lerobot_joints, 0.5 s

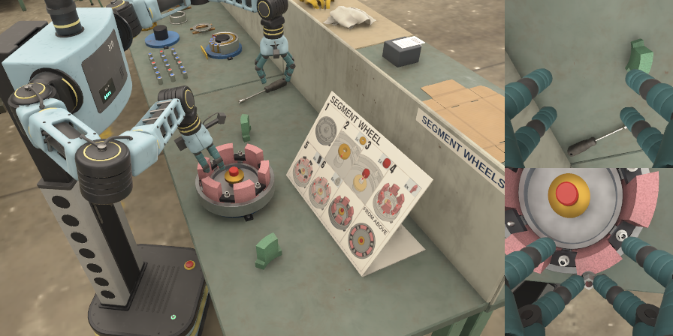R joints 88 43 -100 131 -111 74 -34, 375 -70 175, 21 15 -97, 57 -82 0, 52, tips 19 -34 131, 19 34 131, -19 11 131, -19 -11 131. L joints 100 54 -99 92 96 -89 49, 514 277 247, 0 0 -100, -98 -19 0, 58, tips 19 37 131, 19 -37 131, -19 -37 131, -19 37 131. Torso joints 775. Base. Camera 673 -928 919, -16 74 -65, 99 15 -7
{"right_j1.pos": 88.5, "right_j2.pos": 42.9, "right_j3.pos": -99.7, "right_j4.pos": 130.8, "right_j5.pos": -110.5, "right_j6.pos": 74.0, "right_j7.pos": -33.9, "right_grip.pos": 47, "right_thumb_x.pos": 18.6, "right_thumb_y.pos": -34.2, "right_thumb_z.pos": 131.0, "right_index_x.pos": 18.6, "right_index_y.pos": 34.1, "right_index_z.pos": 130.8, "right_middle_x.pos": -18.6, "right_middle_y.pos": 11.0, "right_middle_z.pos": 130.8, "right_ring_x.pos": -18.6, "right_ring_y.pos": -11.4, "right_ring_z.pos": 130.8, "left_j1.pos": 100.2, "left_j2.pos": 53.8, "left_j3.pos": -99.1, "left_j4.pos": 91.9, "left_j5.pos": 95.8, "left_j6.pos": -88.8, "left_j7.pos": 48.6, "left_grip.pos": 52, "left_thumb_x.pos": 18.6, "left_thumb_y.pos": 37.0, "left_thumb_z.pos": 131.0, "left_index_x.pos": 18.6, "left_index_y.pos": -37.3, "left_index_z.pos": 131.1, "left_middle_x.pos": -18.6, "left_middle_y.pos": -36.9, "left_middle_z.pos": 130.9, "left_ring_x.pos": -18.6, "left_ring_y.pos": 36.5, "left_ring_z.pos": 130.9, "t1.pos": 774.5, "forward.pos": 0.0, "left.pos": 0.0, "turn_left.pos": 0.0}

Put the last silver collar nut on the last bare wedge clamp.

{"right_j1.pos": 85.8, "right_j2.pos": 20.2, "right_j3.pos": -98.9, "right_j4.pos": 118.4, "right_j5.pos": -109.4, "right_j6.pos": 72.3, "right_j7.pos": -43.0, "right_grip.pos": 47, "right_thumb_x.pos": 18.6, "right_thumb_y.pos": -34.0, "right_thumb_z.pos": 131.0, "right_index_x.pos": 18.6, "right_index_y.pos": 34.4, "right_index_z.pos": 130.8, "right_middle_x.pos": -18.6, "right_middle_y.pos": 6.0, "right_middle_z.pos": 128.8, "right_ring_x.pos": -18.6, "right_ring_y.pos": -6.4, "right_ring_z.pos": 128.7, "left_j1.pos": 100.3, "left_j2.pos": 53.8, "left_j3.pos": -99.1, "left_j4.pos": 92.0, "left_j5.pos": 95.8, "left_j6.pos": -88.8, "left_j7.pos": 48.7, "left_grip.pos": 52, "left_thumb_x.pos": 18.6, "left_thumb_y.pos": 36.8, "left_thumb_z.pos": 131.0, "left_index_x.pos": 18.6, "left_index_y.pos": -37.1, "left_index_z.pos": 131.1, "left_middle_x.pos": -18.6, "left_middle_y.pos": -37.7, "left_middle_z.pos": 130.9, "left_ring_x.pos": -18.6, "left_ring_y.pos": 36.8, "left_ring_z.pos": 130.5, "t1.pos": 774.5, "forward.pos": 0.1, "left.pos": -0.2, "turn_left.pos": 0.0}
